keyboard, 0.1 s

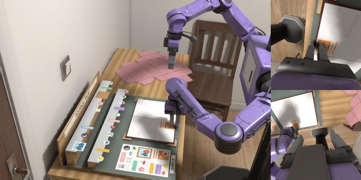R 188 643 1232, 0 100 0, 18 0 98, 94. L 203 878 1047, 7 100 -2, -98 7 18, 16. Base. Camera 919, 1 55 84, 100 -2 0

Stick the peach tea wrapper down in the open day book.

-
